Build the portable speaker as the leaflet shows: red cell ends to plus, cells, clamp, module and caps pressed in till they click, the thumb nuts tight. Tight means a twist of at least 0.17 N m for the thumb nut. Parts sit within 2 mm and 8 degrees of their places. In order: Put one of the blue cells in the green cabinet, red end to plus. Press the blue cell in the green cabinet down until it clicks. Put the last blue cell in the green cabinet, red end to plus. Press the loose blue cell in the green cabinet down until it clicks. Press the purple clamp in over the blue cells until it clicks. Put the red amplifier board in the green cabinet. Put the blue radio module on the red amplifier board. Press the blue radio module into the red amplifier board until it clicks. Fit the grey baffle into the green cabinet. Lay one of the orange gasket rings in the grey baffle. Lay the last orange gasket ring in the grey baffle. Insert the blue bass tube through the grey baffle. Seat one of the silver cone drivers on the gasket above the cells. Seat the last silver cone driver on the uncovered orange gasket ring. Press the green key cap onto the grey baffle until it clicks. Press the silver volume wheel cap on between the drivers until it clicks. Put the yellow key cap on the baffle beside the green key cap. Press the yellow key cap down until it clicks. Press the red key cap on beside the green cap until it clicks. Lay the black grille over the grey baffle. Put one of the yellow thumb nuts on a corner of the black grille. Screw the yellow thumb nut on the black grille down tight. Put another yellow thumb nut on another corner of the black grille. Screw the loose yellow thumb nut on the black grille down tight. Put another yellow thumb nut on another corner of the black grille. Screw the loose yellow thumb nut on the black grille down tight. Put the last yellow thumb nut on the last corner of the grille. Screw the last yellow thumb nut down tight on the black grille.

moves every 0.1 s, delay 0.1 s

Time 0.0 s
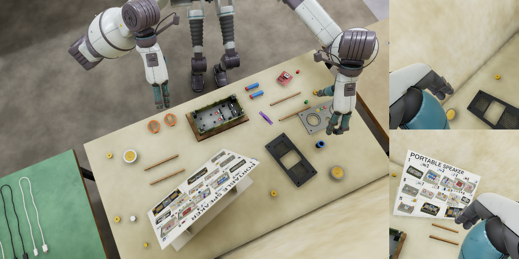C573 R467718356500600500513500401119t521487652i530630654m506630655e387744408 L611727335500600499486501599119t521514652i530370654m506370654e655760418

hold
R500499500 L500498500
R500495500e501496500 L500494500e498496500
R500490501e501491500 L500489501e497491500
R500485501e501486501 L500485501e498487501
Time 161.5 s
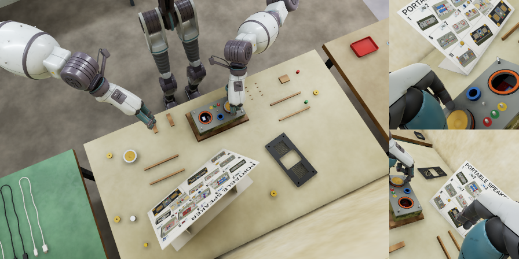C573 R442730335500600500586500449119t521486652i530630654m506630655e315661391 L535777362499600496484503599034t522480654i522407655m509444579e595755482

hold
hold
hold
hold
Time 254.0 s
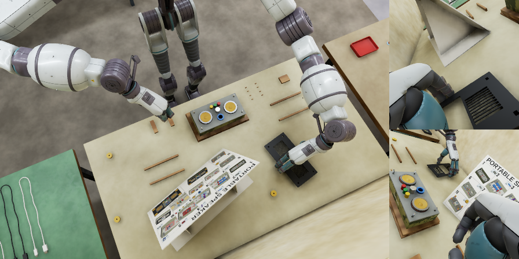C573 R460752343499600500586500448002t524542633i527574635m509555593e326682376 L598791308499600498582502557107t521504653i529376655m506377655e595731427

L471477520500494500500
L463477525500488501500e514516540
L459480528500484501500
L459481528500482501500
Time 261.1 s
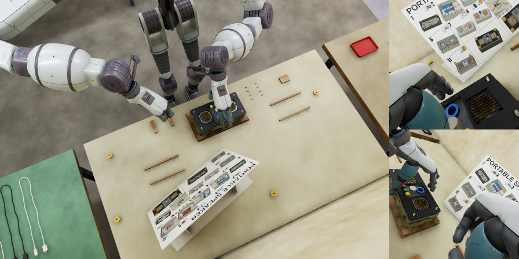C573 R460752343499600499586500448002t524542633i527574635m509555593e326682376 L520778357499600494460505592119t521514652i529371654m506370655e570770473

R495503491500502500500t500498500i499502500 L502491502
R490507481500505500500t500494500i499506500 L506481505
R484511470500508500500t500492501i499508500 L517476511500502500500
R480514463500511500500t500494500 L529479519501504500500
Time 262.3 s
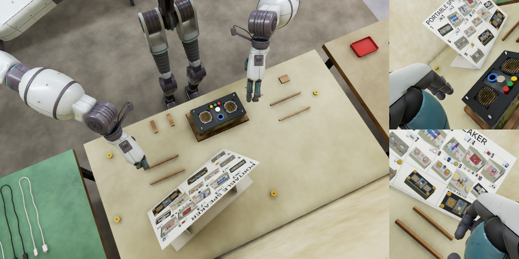C573 R439767301500600501553501415014t524534633i526583635m509555593e326684376 L554757381500600498498502600119t521514652i529371654m506370655e606744500

R477516457499517500500 L535486523501513500500
R478516457499516501500 L530488519501510501500
R478516457499516501500 L522491514501507500500
R478516457498516501500e513512488 L516494510501504500500
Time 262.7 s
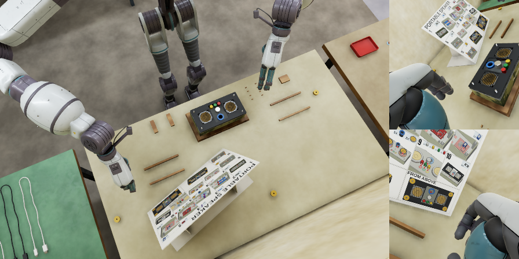C573 R429774282500600501530501405014t524534633i526583635m509555593e330690373 L568751390501600498517501599119t521514652i529371654m506370655e620721517

R478515456498516501500 L509497505501502500500
R478515456499515501500
R478516457499514500500
R479515458499514500500
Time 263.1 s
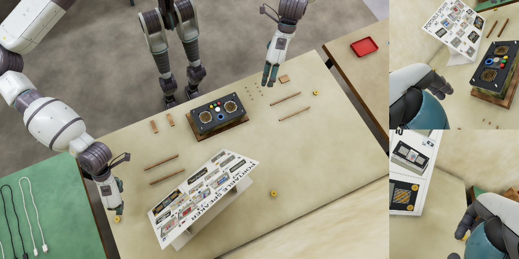C573 R420781263500600501508501400014t524534633i526583635m509555593e336695368 L571750392501600499519501598119t521514652i529371654m506370655e622713521

R481513462499512501500
R485511468498509501500
R488508476498506501500
R492506483499504501500
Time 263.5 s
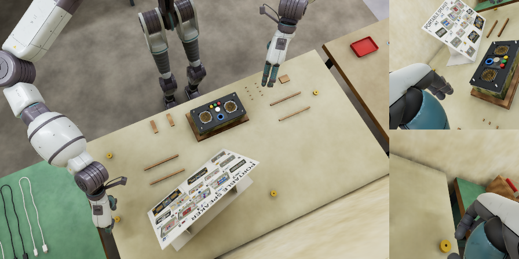C573 R412786248501600500492500400014t524534633i526583635m509555593e344702362 L571750392501600499519500598119t521514652i529371654m506370655e622714521

R496503491
R499501497499501501500
hold
hold
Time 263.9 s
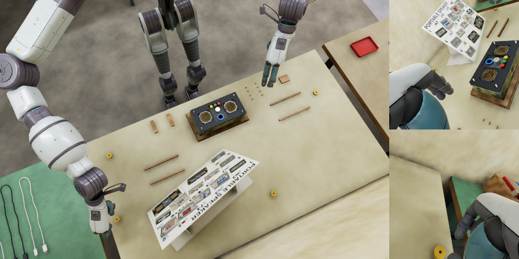C573 R411787245500600499489499401014t524534633i526583635m509555593e347704361 L571750392501600499519501598119t521514652i529371654m506370655e622714521

R504505500
R507511500
R507515500e506505497
R504516499
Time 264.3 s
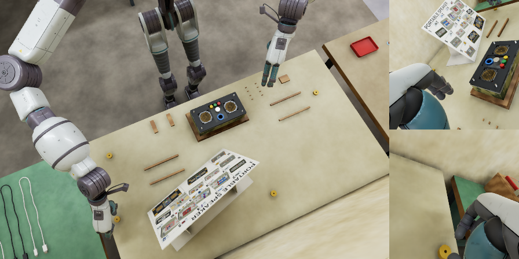C573 R413791245500600500489500401014t524534633i526583635m509555593e349706360 L571750392501600499519500598119t521514652i529371654m506370655e622714521

R502516499
R501516500
R501511500
R500505500
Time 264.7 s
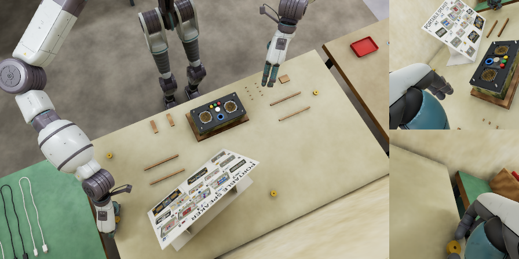C573 R413797245500600500489500401014t524534633i526583635m509555593e351708360 L571750392501600499519500598119t521514652i529371654m506370655e622714521

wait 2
R500500500
hold
Rt500502500i500498500
Rt500505500i500495500
hold
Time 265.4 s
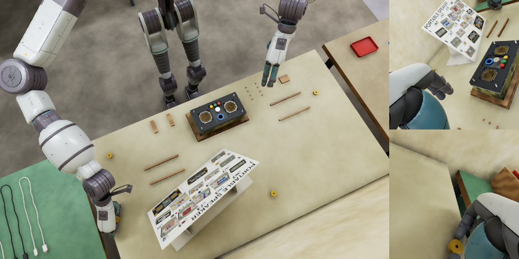C573 R413798244500600499489499401013t524535633i526582635m509555593e351709360 L571750392501600499519501598119t521514652i529371654m506370655e622714521

Ri501495500
Rt500498499i500499499
Rt500500498i500497498m500500497
Rm500499496
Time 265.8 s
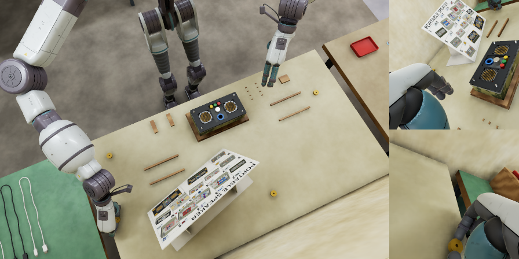C573 R413798244500600499489499401009t524537633i526579636m509555593e351709360 L571750392501600499519501598119t521514652i529371654m506370655e622714521

Rt500503499m500499496
R500500500i500497500m500500496
Rm500500496
Rm500500496
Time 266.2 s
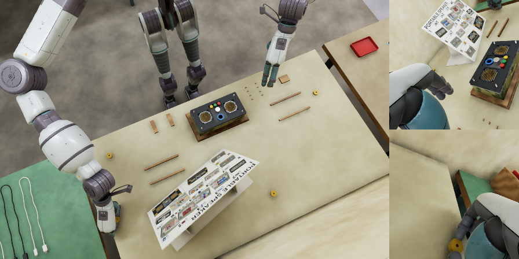C573 R413798244500600499489499401009t524537632i526578635m509554587e351709360 L571750392501600499519501598119t521514652i529371654m506370655e622714521

R501500501t501504500i501497499m500500496
R505499504500499500500m500500496
R509497509500497500500
R517495517500494500500i500496498m500501498
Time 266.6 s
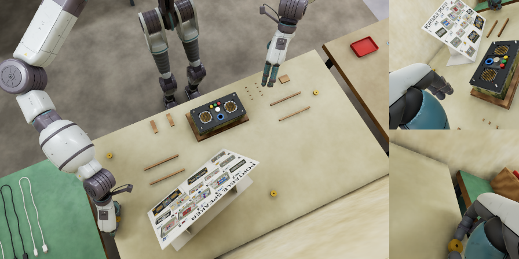C573 R415798246500600499490499400008t524537633i527578636m509554582e350708360 L571750392501600499519500598119t521514652i529371654m506370655e622714521

R524493525500492500500
R531491531500490499500e490493505
R534490534501488499500e491492504
R535489535501486500500e492493504
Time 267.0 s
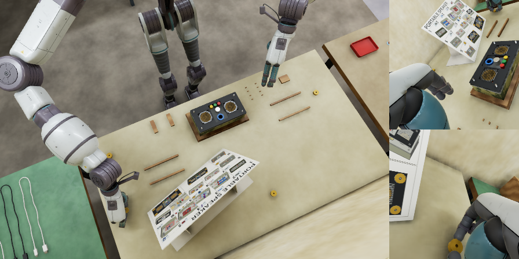C573 R426794257500600498503498400009t525537633i526577635m509555581e346706362 L570750392501600499519500598119t521514652i529371654m506370655e622714521

R536490536501485500500e494494503
R536490536501485500500
R536489535501484499500
R536490536501484499500
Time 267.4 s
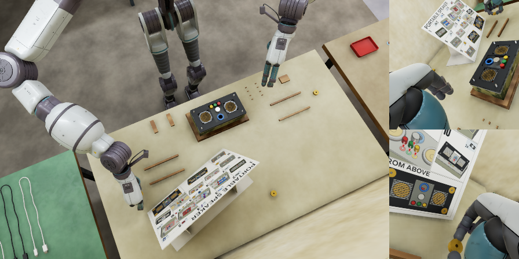C573 R441789273499600498525499403009t525537633i526577635m509555581e344704364 L571750392501600499519501598119t521514652i529371654m506370655e622714521

R536490536501484500500
R536489535501483500500
R536489535501483499500e503496496
R536489535501483499500
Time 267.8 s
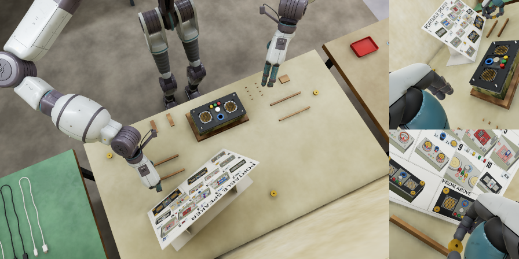C573 R454786286499600498545499411009t525537633i526577635m509555581e344704363 L570750392501600499519500598119t521514652i529371654m506370655e622714521

R537489535501483500500
R536490536501483500500
R536490535501483500500
R536489535501484500500
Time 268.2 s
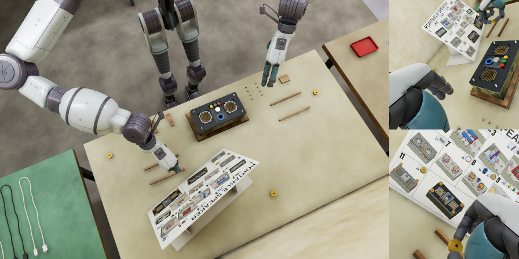C573 R469781302499600499566499425009t525537633i526577635m509555581e346704361 L571750392501600499519500598119t521514652i529371654m506370655e622714521

R536488535501485499500e513502489
R535488535501485499500e515502488
R536490535501485500500e518505488
R535490534500486500500e520507488
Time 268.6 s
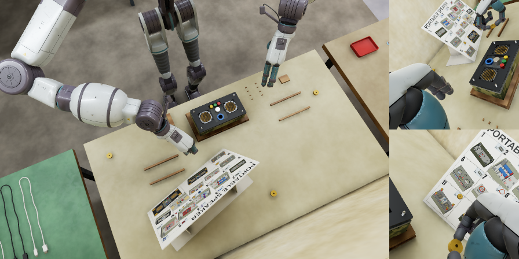C573 R485776318500600499582499442009t525537633i526577635m509555581e352706357 L570750392501600499519500598119t521514652i529371654m506370655e622714521

R534491533500488500500e521507488
R529496529501490500500
R523499522501492500500
R513507513501494500500
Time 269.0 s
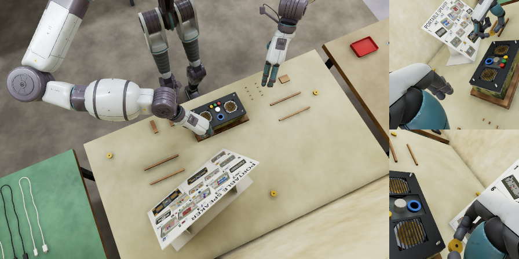C573 R500773333500600499591500459009t525537633i526577635m509555581e363710352 L571750392501600499519501598119t521514652i529371654m506370655e622714521

R505510504
R500507500500499499500
hold
hold
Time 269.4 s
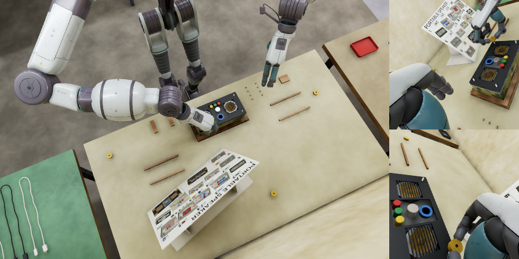C573 R502776335500600499593500463009t525537633i526577635m509555581e364711352 L571750392501600499519500598119t521514652i529371654m506370655e622714521

hold
hold
R500502500500500501500
hold
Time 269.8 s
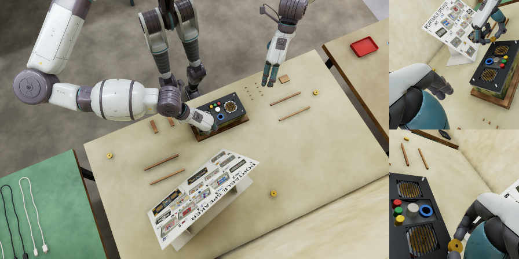C573 R502776335500600499593499463009t525537633i526577635m509555581e364711352 L571750392501600499519501598119t521514652i529371654m506370655e622714521

R500502500500500501500
R500502500499500501500
R500503500
R500503500
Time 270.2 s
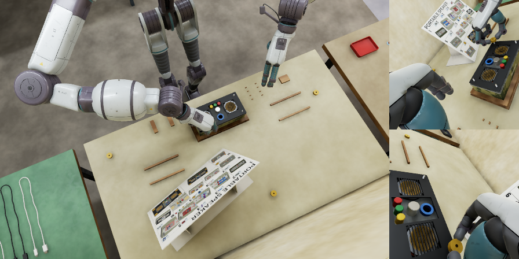C573 R502777335499600498593501463009t525537633i526577635m509555581e365712352 L571750392501600499519500598119t521514652i529371654m506370655e622714521

R500503500
R500503500
R500503499
R500503499
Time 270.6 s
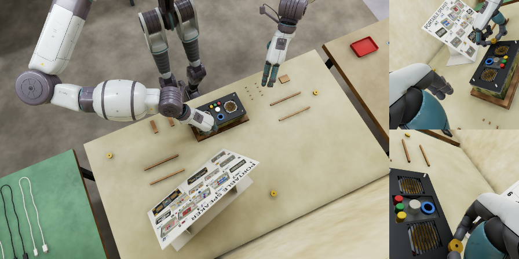C573 R502778335499600498593501463009t525537633i526577635m509555581e365712352 L571750392501600499519501598119t521514652i529371654m506370655e622714521

R500503500
hold
R501501500
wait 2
R500500500t500504498i500498500
hold
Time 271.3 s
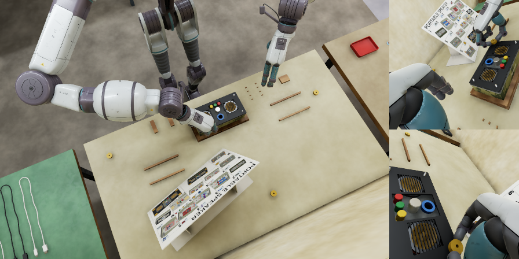C573 R502779335499600498593501463009t524537633i526577635m509555581e365713352 L570750392501600499519500598119t521514652i529371654m506370655e622714521

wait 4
R501500500t500501499i500499499m500500502
Rt500498500i500504500m500500503
Rt499498500i502505500m500500504
Rt494499500i506503500m500500503
Rt488501500i511498500m500500503
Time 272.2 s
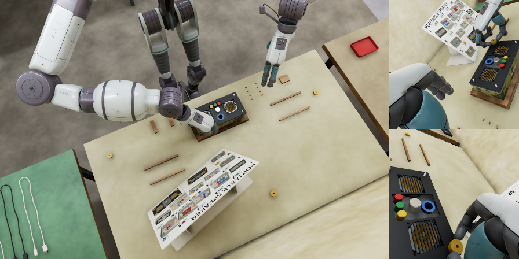C573 R502779335499600498593501463013t523535633i528581635m509555584e365713352 L571750392501600499519501598119t521514652i529371654m506370655e622714521

Rt486504500i513494500
Rt490505500i509494500m500500502
Rt497506500i503494500
Rt502507499i497494499m500500501
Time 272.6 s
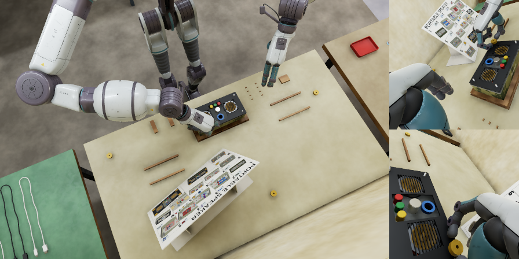C573 R502779335499600498593501463007t509538633i541576635m509555587e365713352 L571750392501600499519501598119t521514652i529371654m506370655e622714521

Rt505507499i495493499m500500501
Rt505504499i496496499
Rt505503499m500500501
Rt506502499i497498498
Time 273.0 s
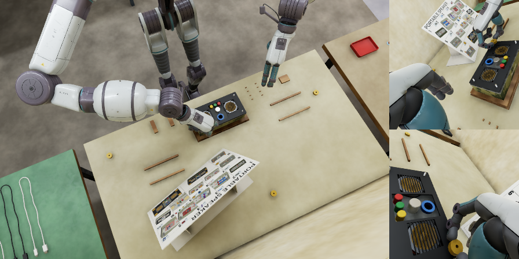C573 R502779335499600498593501463001t511542633i538572636m509555588e365713352 L570750392501600499519501598119t521514652i529371654m506370655e622714521

Rt507502498i496499498m500500501
Rt508502498i494499498
Rt509502498i494499498
Rt509503498i494498498
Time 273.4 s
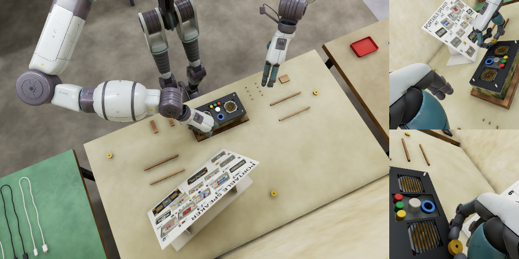C573 R502779335499600498593501463005t514539633i535574636m509555589e365713352 L571750392501600499519500598119t521514652i529371654m506370655e622714521

Rt509503498i495497498
hold
Rt503499500i498501500
Rt502498499i500504500
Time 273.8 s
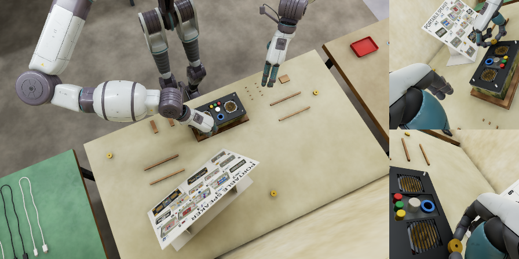C573 R502779335499600498593501463008t523537633i527577635m509555589e365713352 L570750392501600499519500598119t521514652i529371654m506370655e622714521

Rt501497499i500505500
Rt497499500i504503500
Rt491501500i509499500
Rt486503500i512496500
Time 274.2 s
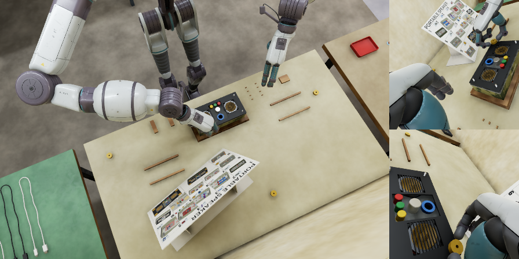C573 R502779335499600498593501463013t522534633i529581635m509555589e365713352 L571750392501600499519501598119t521514652i529371654m506370655e622714521

Rt488505500i511494500
Rt494505500i505494500
Rt501506500i500494499
Rt504507499i496493498
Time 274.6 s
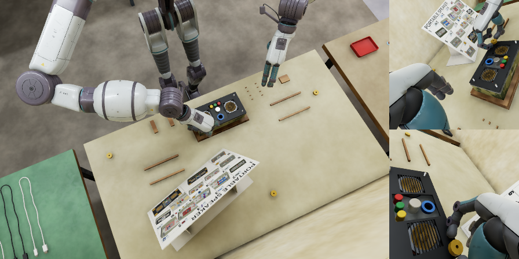C573 R502779335499600498593501463005t509540633i541575636m509555589e365713352 L571750392501600499519501598119t521514652i529371654m506370655e622714521

Rt505505499
Ri497497499
Rt505502499i496498499
Rt506502499i495499499
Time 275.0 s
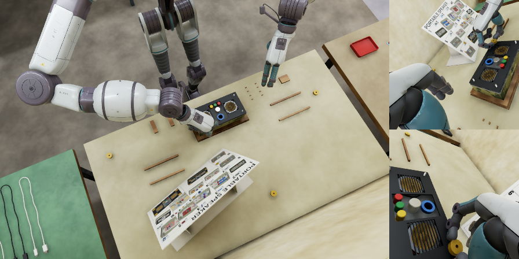C573 R502779335499600498593501463001t511542633i539572635m509555589e365713352 L570750392501600499519501598119t521514652i529371654m506370655e622714521

Rt508501499i495499499
Rt509502499i495499499
Rt509502498i495499498
Rt508503498i494498498
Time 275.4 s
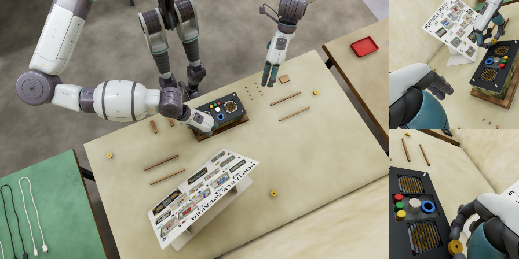C573 R502779335499600498593501463006t517538634i532575636m509555589e365713352 L570750392501600499519500598119t521514652i529371654m506370655e622714521

Rt507504498
Rt504500499i497501500
Rt503499499i499503500
Rt502498499i500505500
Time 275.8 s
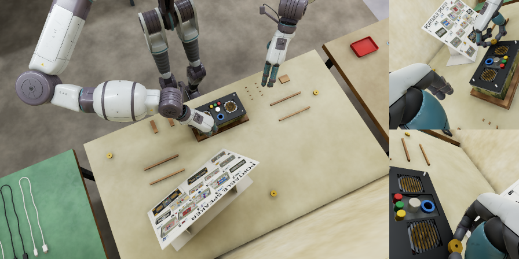C573 R502779335499600498593501463009t523536633i526578635m509555589e365713352 L570750392501600499519500598119t521514652i529371654m506370655e622714521

Rt499498500i502504500
Rt493500500i507501500
R500500500500500501500t488502500i512497500
Rt486504500i512494500
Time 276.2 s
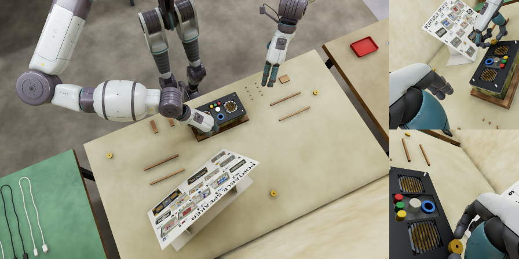C573 R502779335499600498593501463013t521534633i529582635m509555589e365713352 L571750392501600499519501598119t521514652i529371654m506370655e622714521

Rt491505500i507494500
Rt498506499i501494499
Rt503507499i497493499
Rt505507499i496493499
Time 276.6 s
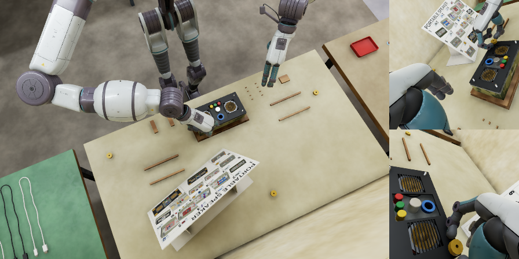C573 R502779335498600498593501463003t509541633i540574635m509555589e365713352 L571750392501600499519501598119t521514652i529371654m506370655e622714521

Rt505504500i497496499
Rt505502499i497498498
Rt506502499i496498498
Rt507501499i495499498
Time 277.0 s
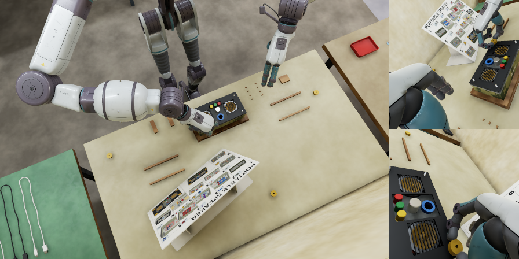C573 R502779335498600498593501463001t511542633i538572636m509555589e365713352 L571750392501600499519501598119t521514652i529371654m506370655e622714521

Rt508501499i494499499
Rt509501498i494498498
Rt509502498i495498498
Rt508503498i496497498
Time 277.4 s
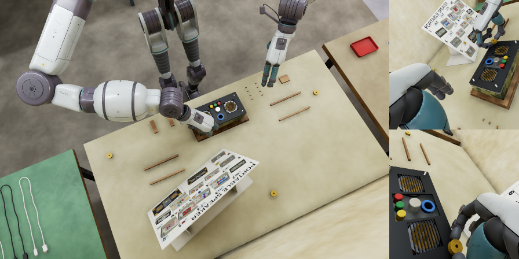C573 R502779335498600498593501463006t517538633i532576636m509555589e365713352 L571750392501600499519500598119t521514652i529371654m506370655e622714521

Ri497497499
Rt503499500i498502500
Rt501497500i499505500
Ri500505500
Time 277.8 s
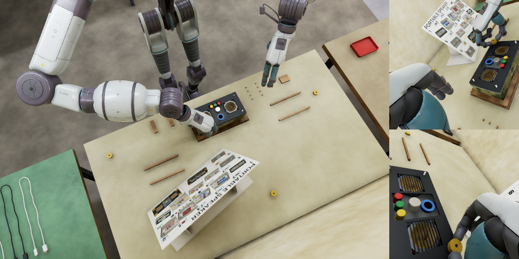C573 R502779335498600498593501463010t523536633i527578636m509555589e365713352 L570750392501600499519500598119t521514652i529371654m506370655e622714521

Rt496499500i505502500
Rt489501500i510498500
Rt486504500i513495500
Rt489505500i510494500
